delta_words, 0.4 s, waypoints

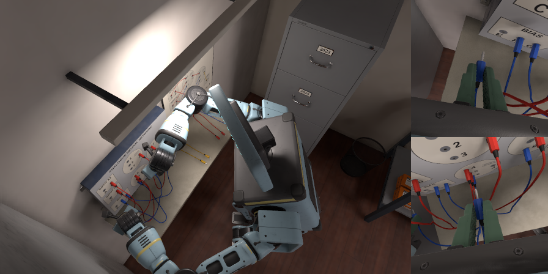R -231 1042 495, -38 90 22, 59 5 80, 11. L -358 1186 325, -38 87 30, 47 -10 88, 11. Base. Camera 1346, 1 84 54, 100 -1 0

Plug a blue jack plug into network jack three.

R left 20 down 3 away 11 tipaway 1 ccw 3 tipleft 2 close 11 L left 25 down 4 away 19 tipaway 2 cw 4 tipleft 2 close 11 B500500500
